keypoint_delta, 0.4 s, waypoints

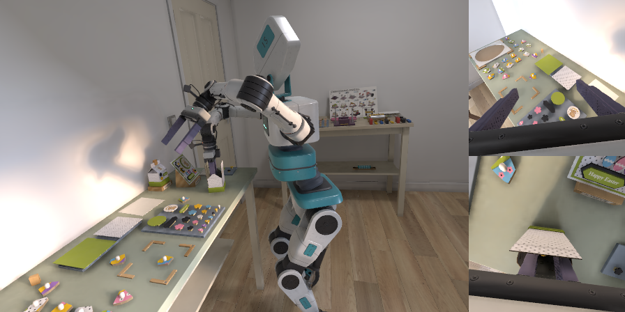R -157 484 1211, 0 100 0, 7 0 100, 27. L -255 211 922, -67 65 -37, -54 -8 84, 128. Base. Camera 1377, -4 29 96, 99 12 0

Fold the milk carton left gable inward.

R501474499500499500500500500 L500500500
